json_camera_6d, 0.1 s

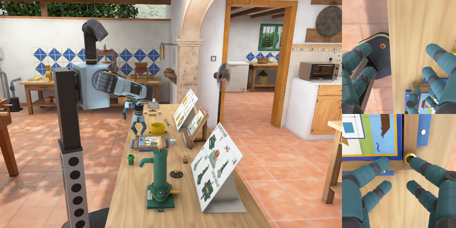R -230 130 1844, -2 96 28, -100 0 -7, 24, tips 19 -19 131, 19 22 131, -19 19 131, -19 -19 131. L -309 29 1969, -1 96 29, 100 -1 6, 69, tips 18 42 131, 19 -43 132, -19 -43 131, -19 42 131. Base. Camera 706, 1 -96 -29
{"right": {"position": [-0.230, 0.130, 1.844], "rotation": [0.068, 0.284, -0.957, -0.997, -0.003, -0.072], "gripper": 0.024, "thumb": [0.019, -0.019, 0.131], "index": [0.019, 0.022, 0.131], "middle": [-0.019, 0.019, 0.131], "ring": [-0.019, -0.019, 0.131]}, "left": {"position": [-0.309, 0.029, 1.969], "rotation": [-0.060, -0.287, 0.956, 0.998, -0.010, 0.060], "gripper": 0.069, "thumb": [0.018, 0.042, 0.131], "index": [0.019, -0.043, 0.132], "middle": [-0.019, -0.043, 0.131], "ring": [-0.019, 0.042, 0.131]}, "base": [0.000, 0.000, 0.000]}

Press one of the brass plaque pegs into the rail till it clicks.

{"right": {"position": [-0.228, 0.141, 1.847], "rotation": [0.069, 0.286, -0.956, -0.998, 0.006, -0.070], "gripper": 0.021, "thumb": [0.019, -0.019, 0.131], "index": [0.019, 0.018, 0.132], "middle": [-0.019, 0.018, 0.131], "ring": [-0.019, -0.019, 0.131]}, "left": {"position": [-0.308, 0.029, 1.969], "rotation": [-0.060, -0.289, 0.956, 0.998, -0.009, 0.060], "gripper": 0.069, "thumb": [0.018, 0.043, 0.131], "index": [0.019, -0.044, 0.132], "middle": [-0.019, -0.043, 0.131], "ring": [-0.019, 0.042, 0.131]}, "base": [0.000, 0.000, 0.000]}
